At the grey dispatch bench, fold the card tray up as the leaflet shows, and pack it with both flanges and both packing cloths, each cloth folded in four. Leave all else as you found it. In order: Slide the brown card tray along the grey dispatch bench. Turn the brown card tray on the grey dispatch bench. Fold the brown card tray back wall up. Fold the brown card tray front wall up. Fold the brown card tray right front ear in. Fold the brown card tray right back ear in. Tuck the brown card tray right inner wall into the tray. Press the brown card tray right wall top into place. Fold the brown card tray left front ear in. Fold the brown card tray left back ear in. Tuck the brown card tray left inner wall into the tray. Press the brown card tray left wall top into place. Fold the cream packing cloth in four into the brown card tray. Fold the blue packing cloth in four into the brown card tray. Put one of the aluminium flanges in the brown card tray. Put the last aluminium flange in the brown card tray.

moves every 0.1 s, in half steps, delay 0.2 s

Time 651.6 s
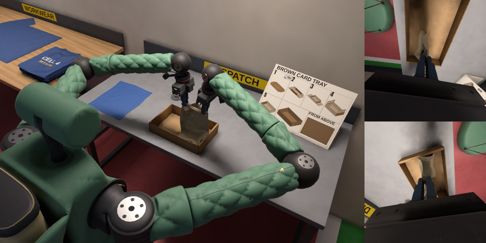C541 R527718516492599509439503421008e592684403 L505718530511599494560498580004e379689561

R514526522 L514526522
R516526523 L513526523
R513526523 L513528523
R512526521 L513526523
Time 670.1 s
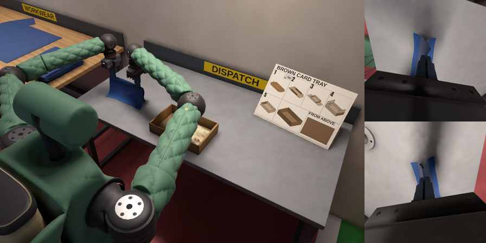C541 R440736594500600500446500416002e510687487 L402736619499600500554500584002e299694546

R527480497 L526478499
R519486497 L521484498
R509492496e486498504
L503494498
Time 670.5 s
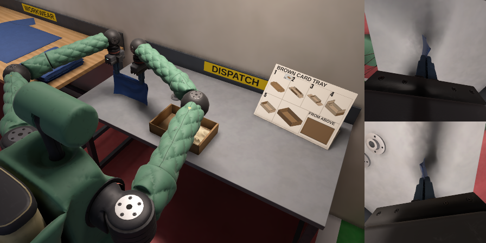C541 R446730594500600500445500417002e513684486 L408730619499600500555501584002e304692549

hold
hold
R502496496500502500500
hold
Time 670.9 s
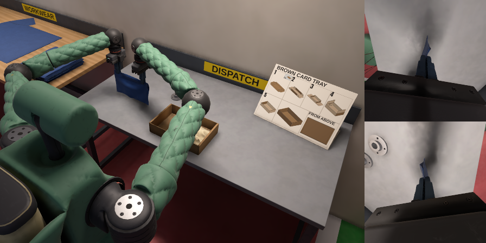C541 R447730594500600500445500417002e514683485 L409730619500600500555500584002e305692549

hold
R501496497
hold
hold
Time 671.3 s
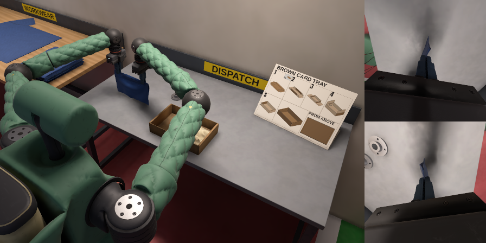C541 R448730594500600499444500417002e514683485 L410730619500600500555500584002e306692549

hold
hold
hold
hold
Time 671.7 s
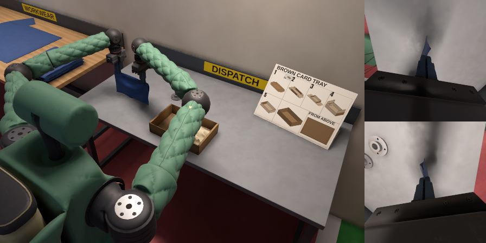C541 R447730594500600499444500417002e514683485 L410730619500600500555500584002e305692549

hold
R499496496 L499496496
R497498488502500499500 L497498488503500501500
R492502481503500498500 L492500481504500499500
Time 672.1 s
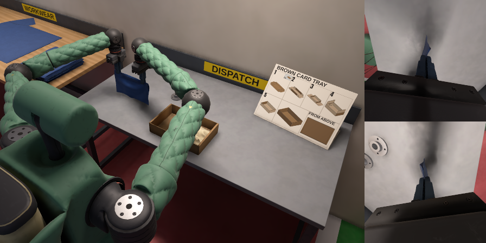C541 R447730594500600499444500417002e514683485 L410730619500600500555500584002e305692549

R487506473507500496500 L487504473507502496500
R482508469508500494500 L482508469507502493500
R481512467508500494500 L481514467508500494500
R483516471508500494500 L482516469508500494500
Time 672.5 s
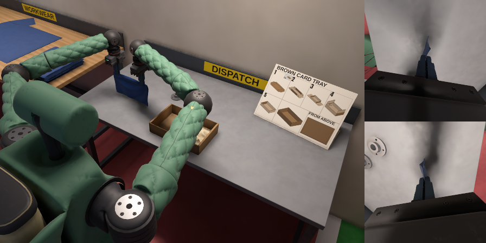C541 R446731591502600502444503417002e516683484 L408731616501600503555497583002e301692547

R486520471508500494500 L484518472510500493500
R484522472508500494500 L482520473510500493500
R484522472508500494500e497510502 L484522472508500494500
R484522472508500494500e497510502 L484520472508500494500
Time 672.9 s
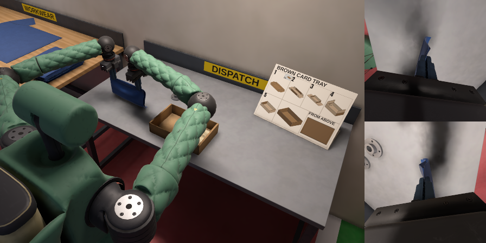C541 R442735585507599509445511417002e520684482 L404735610506599510555489583002e292694542

R484522472508500494500e497512499 L484522472508500494500
R485524474508500494500e497514502 L485524474508500494500e473506482
R486524476508500494500 L486526476508500494500e475506481
R486520476508500494500 L487518477508500494500e475500481
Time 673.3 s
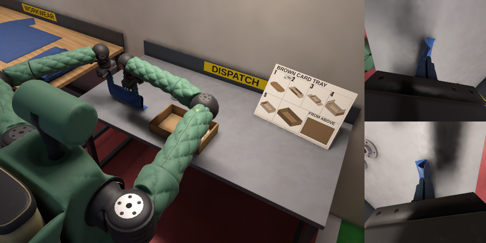C541 R438740579511598515445518418002e522685481 L400740605510598516554481582002e284695536

R487528473508500494500 L485528474508500494500
R485526474508500494500 L485526474508500494500
R486524476508500494500 L486524476508500494500
R486526476508500494500 L487524477508500494500
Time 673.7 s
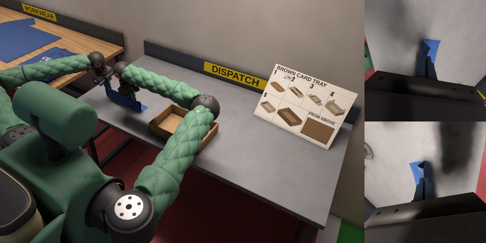C541 R435746574515597521446526420002e524686481 L397746600514597522553474581002e277695531

R486526476508500494500 L486526476508500494500
R487526477508500494500 L487526477508500494500
R487528477508500494500 L486528478508500494500
R487528477508500494500 L487528477508500494500
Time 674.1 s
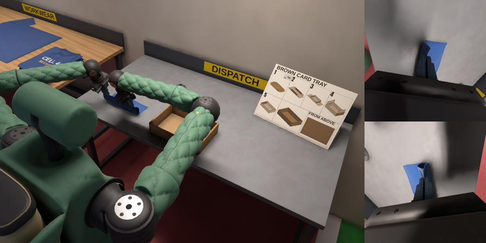C541 R432752570519595527447533421002e524688481 L394752595517595527552467579002e271695525

R488526479507500496500 L488526479508500494500
R489524481507500496500 L489524481507500496500
R493520486505500497500 L491516487505500497500
R495514489504500499518e487510506 L494512487503500498518
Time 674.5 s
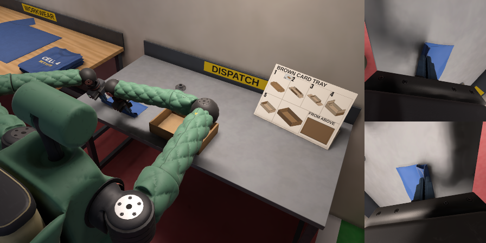C541 R429759566522592532449539423002e523690481 L391759591521592533551461577002e265695520

R497506492 L497506492
R500498493502500499538 L498500494500500500538
R500494493 L498494494
R497492492500500500508 L497492492500500500506
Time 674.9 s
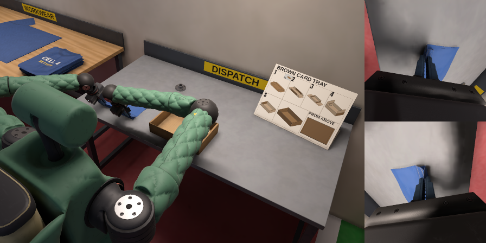C541 R428763564523591535449542425015e523691481 L390763589523591535550458576017e263695518

R496490491498500501500 L496488491498500501500
R495484489497500502500 L495484489497500502500
R493474486495500503500 L493474486495500503500
R492466484493500504500 L493466486493500504500
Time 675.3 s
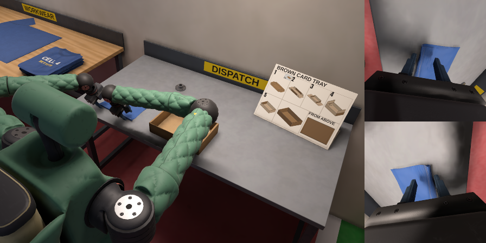C541 R427762562524591534450542424044e523691481 L389762588523591535550459576044e263694517

R493476490 L495474489
hold
hold
R502496499
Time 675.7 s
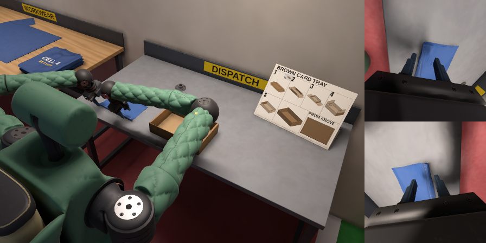C541 R426757560521593531449538423044e523689481 L387757586521593531551463578044e262693516

hold
hold
R503490498497494502500 L503490493497494502500
R508484502496486505500 L506482491493486504500
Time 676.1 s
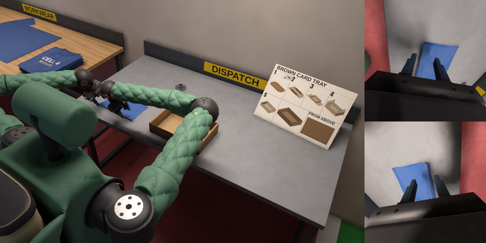C541 R426757560522593531449538423044e523689481 L387757586520593531551463578044e262693516

R513478506493478507500 L508474487492480506500
R516474506490474507500 L510470483489476505500
R518474509490472507500 L512472482488472503500
R517476510491470508500 L515478483488472503500
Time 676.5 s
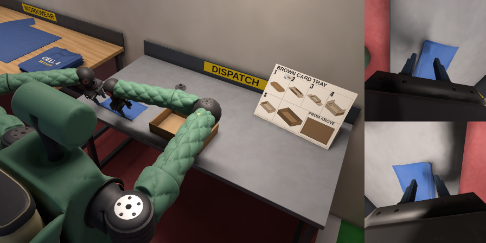C541 R427754561516594530455534417044e526689480 L388754585516594529544467583044e264694519

R517484510492470506500e513506494 L517484482489472502500
R519486511492470506500e509504496 L518488481490472499500
R519490511491470504500 L520490479490470499500
R522490512492470503500 L524490479492470498500
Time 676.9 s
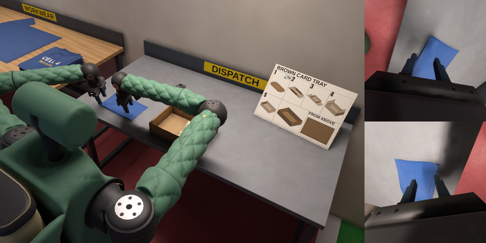C541 R431750564505597525473525407044e531689477 L391750581508597523527476593044e269695524

R523492513493470504500 L524492479492472498500e529502526
R526494514493470504500 L525494476492470498500
R526494514492470503500 L529492476493470497500
R524492515494470502500 L529494476493470497500
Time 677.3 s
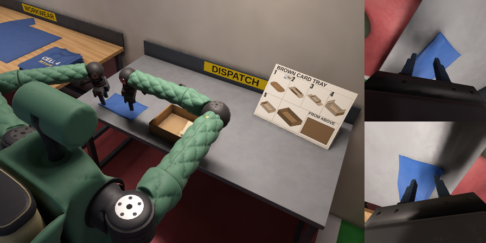C541 R435749567497598519494519402044e534690475 L396749577505598517505482598044e274695528

R523494516494470502500 L529494476493470497500
R523494516494470502500 L529496476495470496500
R520494515496468501500e483506511 L530496477495470496500
R518496517496468501500e481506511 L530496477495470496500e529508522
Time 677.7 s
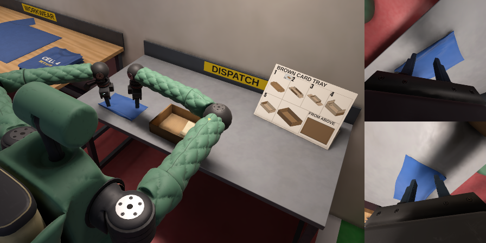C541 R441748571492599512516514402044e535692475 L402748573503599513482487598044e279696532

R514496517496470501500 L532498479497470495500
R514496517494470502500 L534498479498470494500
R511504517493470500500 L535506481497470495500
R511504517494470499500 L534504487498470497500
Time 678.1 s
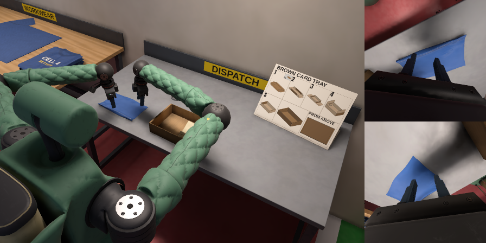C541 R445748575489599506539510408044e534692476 L409748568504599511460491591044e284697536

R507506517497470499500 L536504485498470497500
R508506516497468499500 L539506483497470495500
R507508514496468498500 L542508484499470496500
R504510514496470498500e458506521 L542512484499470496500
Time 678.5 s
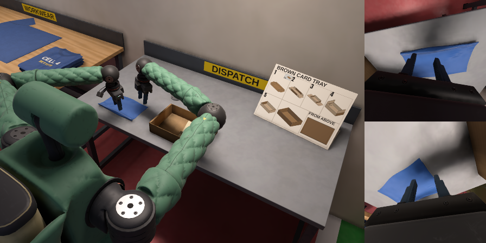C541 R447749579488599499558506419044e529694478 L416750565504599510441495580044e290700540

R499518513498472497500 L545518484498472497500
R498522511499474498500 L544524487499474498500
R496526508499478498500 L538524489499478498500e539518519
R497522507499484498500 L529518493499484498500e529510514
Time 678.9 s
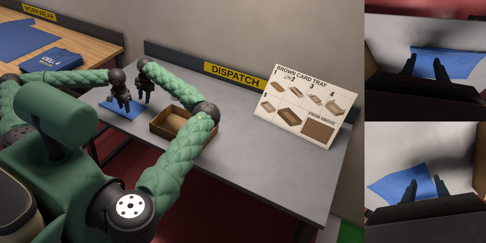C541 R448753583491599494575503434044e524694481 L425753563505599509424498565044e298703544

L516506494
R498500497
L501496497
hold
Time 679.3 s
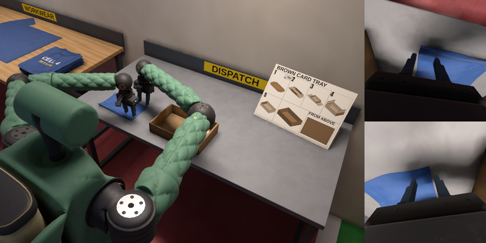C541 R447758585492599491583501444044e520697483 L432758561505599509417499556044e304705547

hold
hold
hold
hold
R499498498
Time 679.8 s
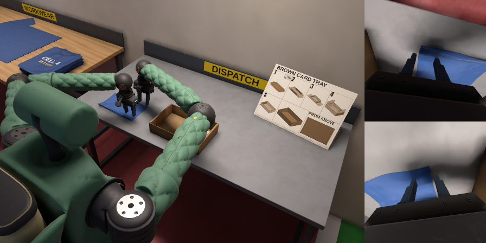C541 R447758585493599492583501444044e520697483 L432758561505599509417499556044e304705547

hold
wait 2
R501500497 L501502497
R501506497 L501508497
R501514497 L501514497
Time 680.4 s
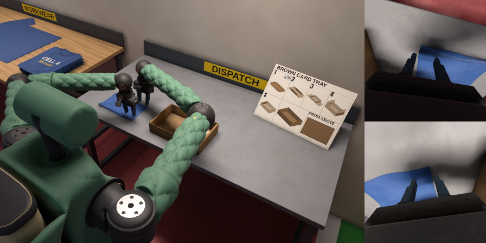C541 R447758585493599492583501444044e520697483 L432758561505599509417499556044e304705547

R502518496 L501516497
R502520496 L502518496
R501518497 L503518498
R501514497 L502516499
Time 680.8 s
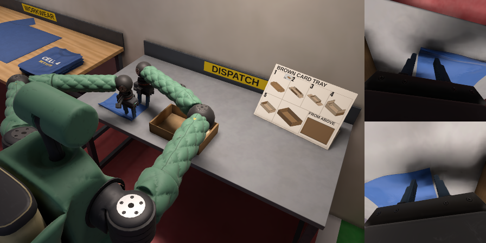C541 R447761585493599491583501444044e519699483 L432761561505599509417499556044e304706547

R501508497501500502500 L501510497
hold
hold
hold
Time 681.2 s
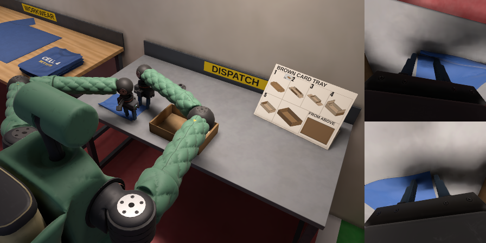C541 R447765585492599492583502444044e520702482 L432765561505599509417499556044e304708547

hold
R501498497 L501498497
R499502496 L501502497
R499504496 L502504499
R499504498 L502504499
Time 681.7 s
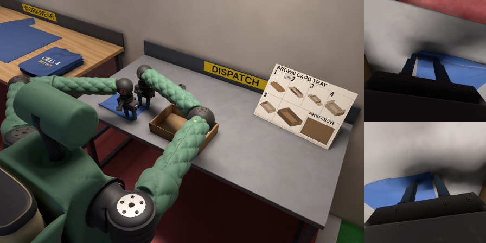C541 R447765585492599492583502444044e520702482 L432765561505599509417499556044e304708547

R499504498
R499506496
L499502498
R501504497
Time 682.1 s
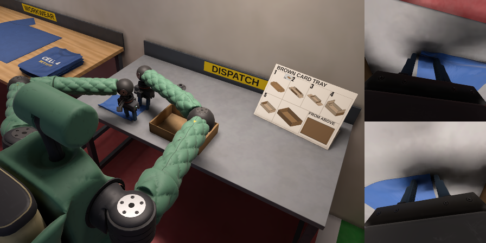C541 R447766585492599492583503444044e519702482 L432766561505599509417499556044e304708547

R499504498499500498494 L499502498500500500494
R497504499 L497502499
R494504499499500498488 L494502502500500500488
R493504500 L492502503
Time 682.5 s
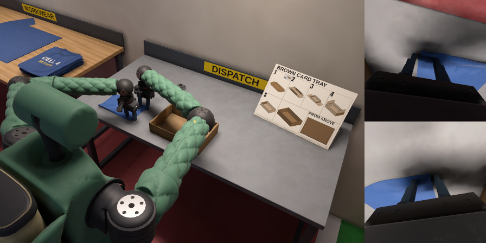C541 R446766585492599492583503444044e519703482 L432766561505599509417498556044e304708547

R496504501500500500493 L494502502500500500493
R496504501 L494504502
R496504501499500498495 L494502502500500500494
R494504502 L494502502
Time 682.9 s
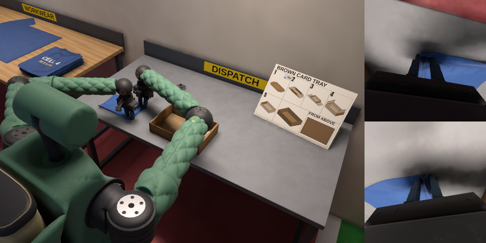C541 R445766586492599493583503444025e518703483 L431766562504599509417498556025e303708547

R494504502500500500494 L494504502499500498494
R496504501 L492504503
R496504501500500500493 L492504503500498500493
R494504502499500498493 L494502502500498500493
